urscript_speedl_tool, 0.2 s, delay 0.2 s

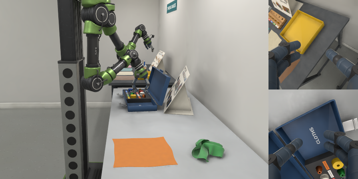R 45 393 1564, -3 100 1, -97 -3 22, 39, tips 0 -29 146, 12 28 147, -12 27 146. L 159 176 2359, 29 70 65, 56 42 -71, 47, tips 0 33 145, 12 -32 147, -12 -32 147. Base. Camera 1351, 0 24 97, 100 -1 0

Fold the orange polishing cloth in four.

speedl(in_tool([0.132, -0.072, -0.012, 0.07, -0.01, 0.25]), a=5) # right
rq_move(176) # right
set_thumb([0.000, 0.000, 0.000]) # right
set_index([0.000, 0.000, 0.000]) # right
set_middle([0.000, 0.000, 0.000]) # right
speedl(in_tool([0.092, 0.039, -0.033, 0.13, 0.43, 0.57]), a=5) # left
rq_move(159) # left
set_thumb([0.000, 0.000, 0.000]) # left
set_index([0.000, 0.000, 0.000]) # left
set_middle([0.000, 0.000, 0.000]) # left
set_base([0.000, 0.000, 0.00])
